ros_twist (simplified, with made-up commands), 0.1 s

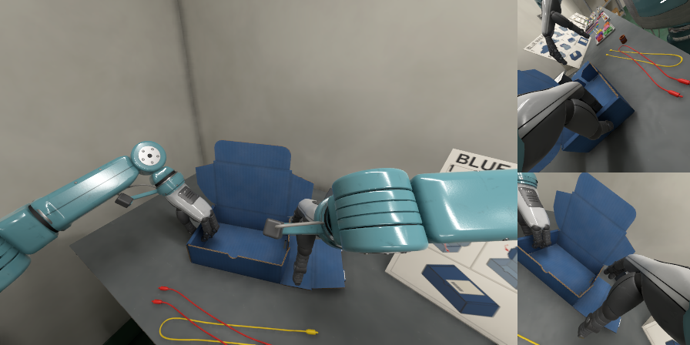R 484 -25 925, 1 18 -98, 100 -1 1, 96, tips 15 -13 123, 21 106 124, 4 106 125. L 554 205 840, 0 0 -100, 14 99 0, 3, tips 14 -38 123, 16 -56 124, 3 -57 124. Base. Head 8 31. Camera 220 12 1244, 85 11 -52, 13 -99 0

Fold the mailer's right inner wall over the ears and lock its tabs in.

right_twist: {linear: {x: -0.036, y: -0.072, z: -0.034}, angular: {x: 0.15, y: 0.02, z: -0.66}}
right_gripper: {position: 0.096}
right_thumb: {thumb_x: 0.000, thumb_y: 0.000, thumb_z: 0.000}
right_index: {index_x: 0.000, index_y: 0.000, index_z: 0.000}
right_middle: {middle_x: 0.000, middle_y: 0.000, middle_z: 0.000}
left_twist: {linear: {x: 0.007, y: 0.029, z: 0.003}, angular: {x: 0.00, y: 0.00, z: 0.00}}
left_gripper: {position: 0.000}
left_thumb: {thumb_x: 0.000, thumb_y: 0.000, thumb_z: 0.000}
left_index: {index_x: 0.000, index_y: 0.000, index_z: 0.000}
left_middle: {middle_x: 0.000, middle_y: 0.000, middle_z: 0.000}
cmd_vel: {linear: {x: 0.000, y: 0.000}, angular: {z: 0.00}}
head: {pan: 0.00, tilt: 0.00}
